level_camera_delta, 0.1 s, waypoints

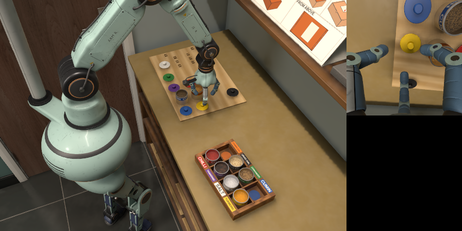R 95 996 980, 0 100 -1, 4 1 100, 62, tips 0 -39 146, 34 19 146, -34 20 146. Base. Camera 1090, -3 75 66, 100 4 0

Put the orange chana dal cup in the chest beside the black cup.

R479501565500497500499t500501500i500499500m500500500 B500500500
